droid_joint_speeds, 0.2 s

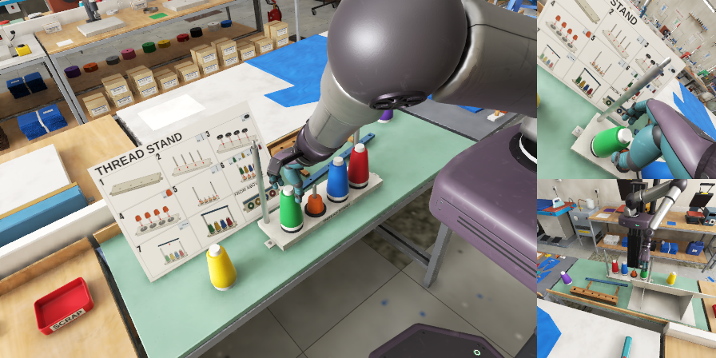R joints -85 68 -51 117 -39 -24 99, 435 261 141, 1 0 -100, 99 17 1, 58, tips 15 9 125, 24 82 126, 7 83 126, -10 40 58, -22 39 53. Torso joints 845. Base. Camera -110 528 690, 71 -29 -64, -46 -88 -11

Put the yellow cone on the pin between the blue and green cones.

[0.07, -0.88, -0.01, 0.16, -0.71, 0.46, 0.06, 0.39, 0.000, 0.005, 0.000, 0.000, 0.000, 0.000, 0.000, 0.000, 0.000, -0.002, 0.001, 0.007, 0.000, 0.002, 0.005, 0.000, 0.000, 0.000, 0.00]
